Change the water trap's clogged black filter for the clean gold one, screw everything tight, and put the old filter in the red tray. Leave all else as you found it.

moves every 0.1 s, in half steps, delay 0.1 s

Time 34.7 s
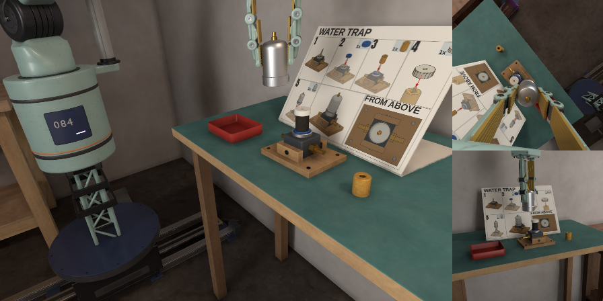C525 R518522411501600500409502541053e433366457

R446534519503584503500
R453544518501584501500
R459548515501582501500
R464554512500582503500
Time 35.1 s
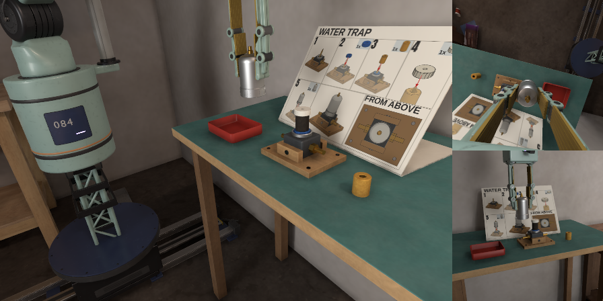C525 R507530415501600500450501587053e431365457

R472558508501582501500
R479564507501582501500
R482566507500580500500
R486568505500570500500
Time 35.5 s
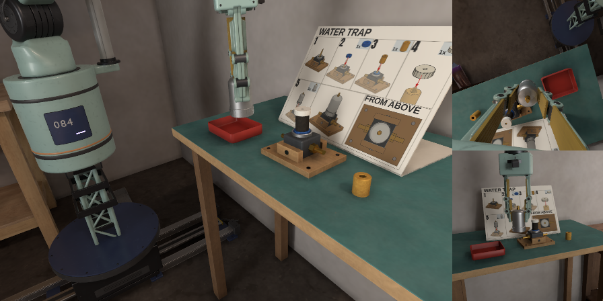C525 R501543417500600500508500600053e435370454

R490570504500558500500
R496572501500542500500
R496566501500528500500
R497552500499514499500
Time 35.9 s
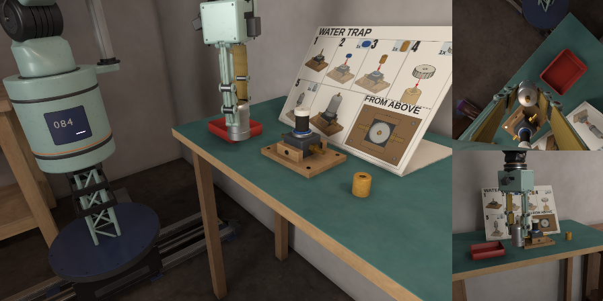C525 R499558418499600501545500589053e442378450

R497536500499506499500
R499522501
R500514500
hold
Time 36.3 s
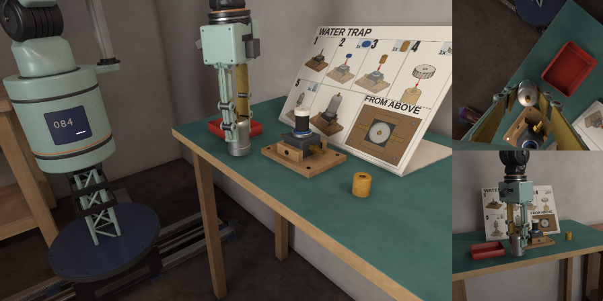C525 R499565418500600500549500587053e445381448

R500502500
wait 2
R500486500500500500515
R500468500
R500444500
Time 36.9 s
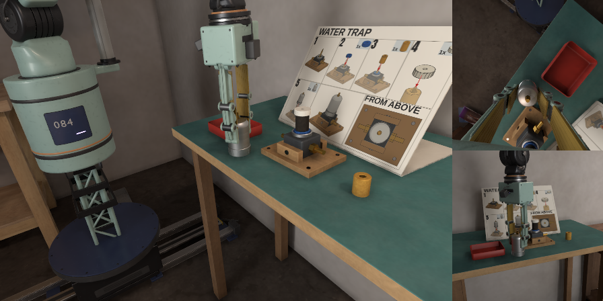C525 R499563418500600500549500587065e443379449

R500434500
R500428500
R503430500500502500500
R510430496501508501500
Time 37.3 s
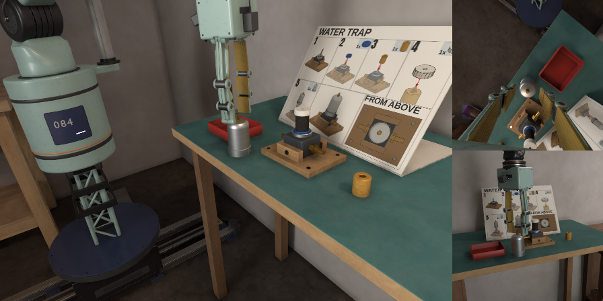C525 R499548418501600500550500587068e436370454

R518430493501518501500
R528432489501534501500
R537434489501550501500
R541440488501566501500
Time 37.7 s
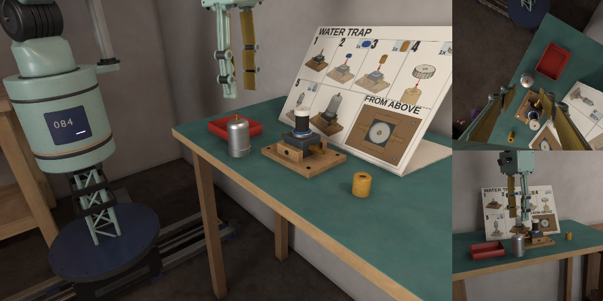C525 R504533416501600500568499573068e431365457

R543444486499576501500
R541446485499582501500
R543448486500582500500
R544452485501582499500
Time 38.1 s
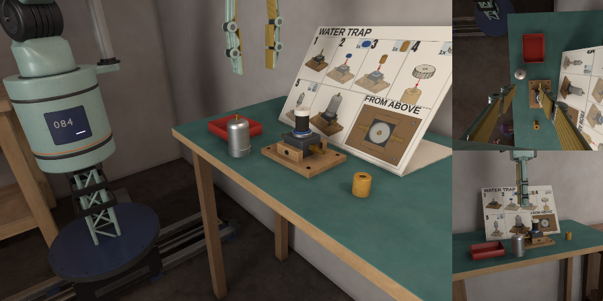C525 R513522413500600500597500524068e431365458

R544454485500582500500
R544456485500582500500
R548464484500582500500
R550474482499582499500
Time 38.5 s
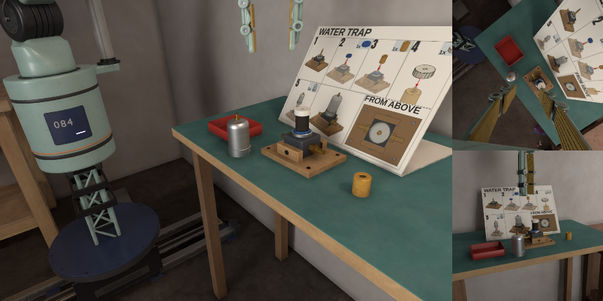C525 R522512410499600500593501464068e434367458

R550498482499582499500
R545520484499582499500
R537544486500582497500
R527558490500582497500
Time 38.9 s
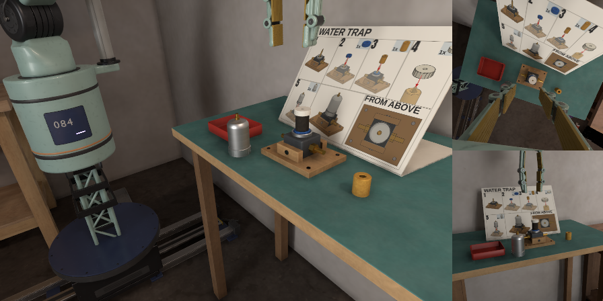C525 R532515406499600500557501418068e441374455

R517566495499580499500
R514572495499580499500
R511576497499572499500
R506576497497560497500
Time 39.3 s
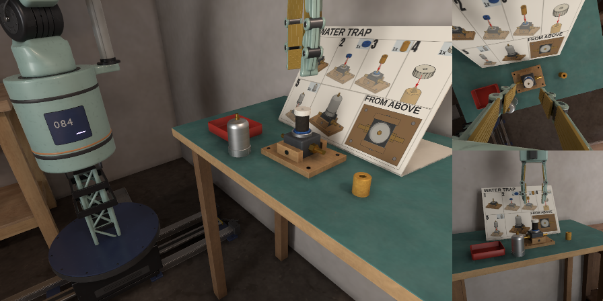C525 R535529405499600501502501400068e448382451

R504576499497542497500
R500572500500526497500
R500560500500512497500
R500544500
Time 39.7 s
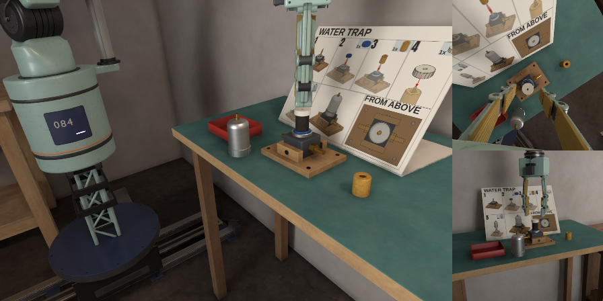C525 R535544405499600501480501402068e452389449

R500526500499500499500
R500512500
hold
hold
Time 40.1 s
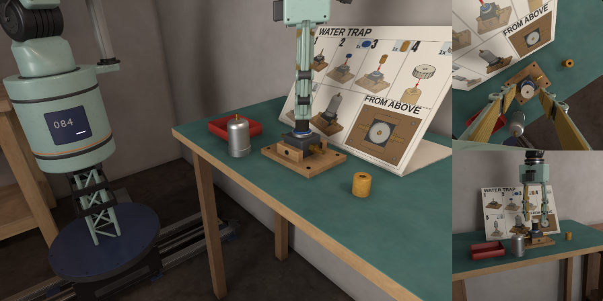C525 R535548405500600500480500402068e453390448

hold
R500500500500500500460
R500500500500500500460
R500500500500500500460
hold
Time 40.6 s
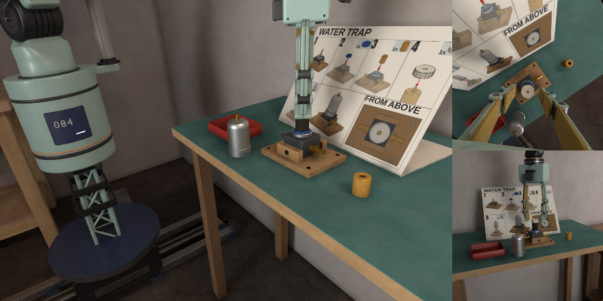C525 R535548405500600500480500402057e453390448

R500500500500500500460
R500500500500500500460
R500500500500500500490
R500500500500500500490
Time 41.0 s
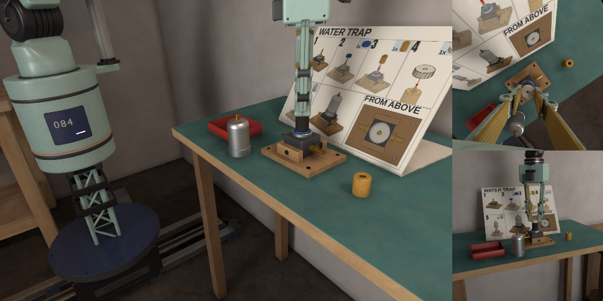C525 R535548405500600500480500402035e453390448

R500500500500496500490
R500500500500486500500
R500500500500470500500
R500500500500448500500
R500500500500432500500
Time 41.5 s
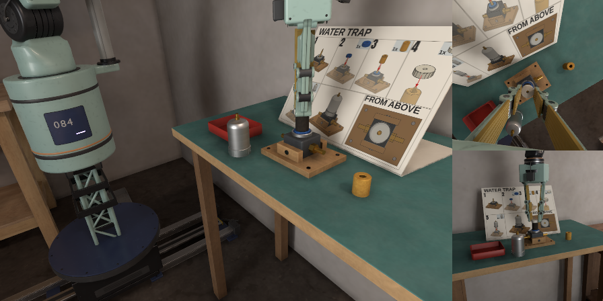C525 R535548405500600500495500400035e453390448

R500500500500422500500
R500500500500418500500
R500500500500416500500
R500500500500418500500
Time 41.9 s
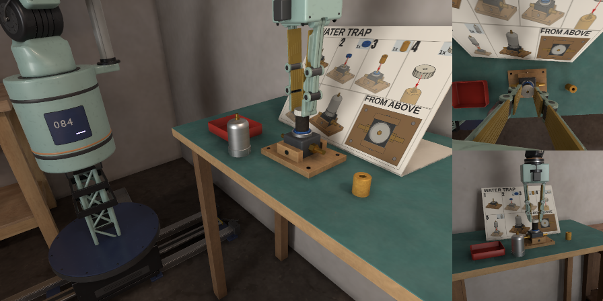C525 R535548405500600500550500414035e453390448

R500500500500418500500
R500500500500416500500
R500500500500416500500
R500500500500416500500
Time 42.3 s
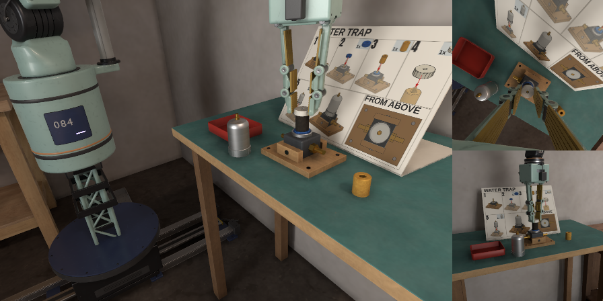C525 R536547405500600500591500458035e453390448

R500500500500418500500
R500500500500418500500
R499500501500416500500
R499500501500416500500
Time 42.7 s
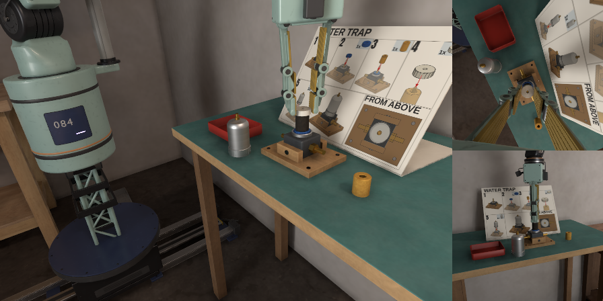C525 R536547405500600500598500518035e453390448

R499500501500418500500
R499500501500418500500
R499500501500416500500
R499500501500416500500
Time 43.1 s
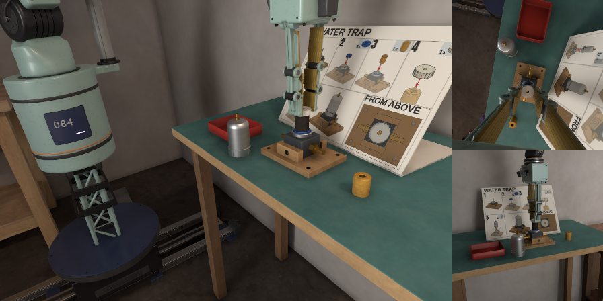C525 R536547405500600500570500571035e453390449

R499500501500416500500
R499500501501416501500
R500500500501416501500
R500500500500418500500
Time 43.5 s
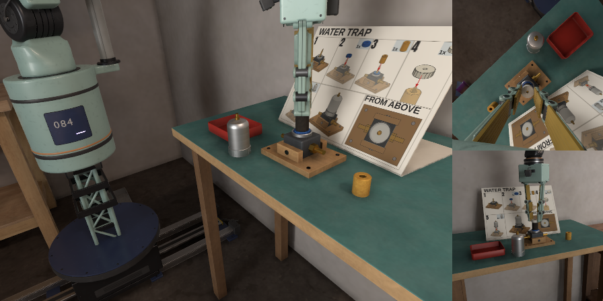C525 R536547405500600500515500599035e454390449

R499500501501418499500
R500498500500418500500
R500498500501416501500
R500498500500416503500
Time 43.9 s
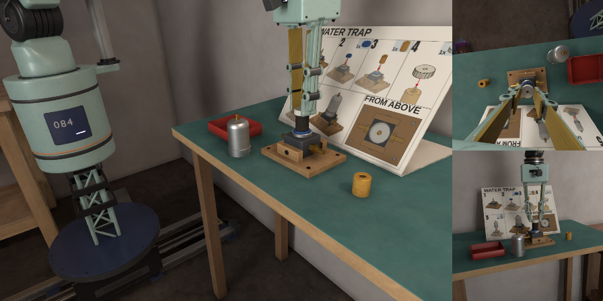C525 R536547405500600500456500590035e453390448

R499498499500416500500
R500498500500416500500
R499498499500416500500
R500498500500418500500
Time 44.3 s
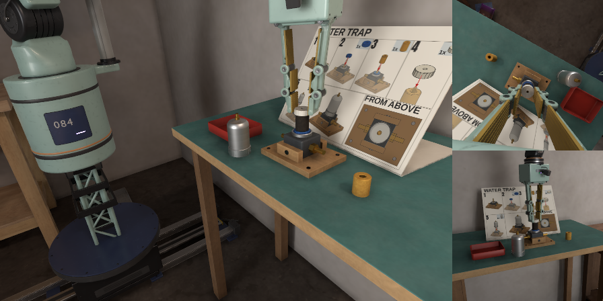C525 R536547405500600500412500548035e453390448

R500498500500418500500
R500498500500416500500
R500498500500416500500
R500498500500416500500
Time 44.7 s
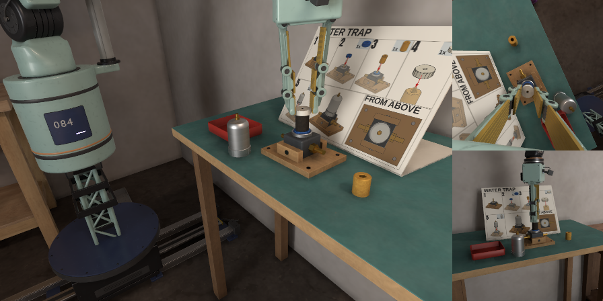C525 R536547405500600500401500488035e453390448

R500498500500418500500
R500498500500426500500
R500498500500438500500
R500498500500460500500
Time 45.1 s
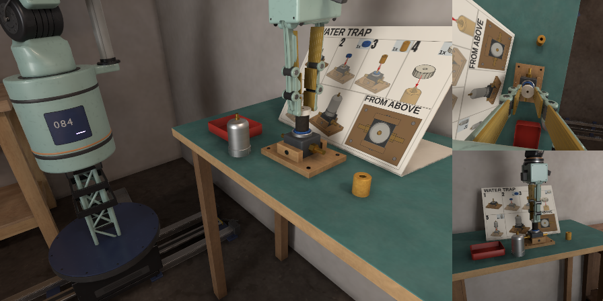C525 R535547405500600500423500437035e453390448

hold
hold
hold
hold
hold
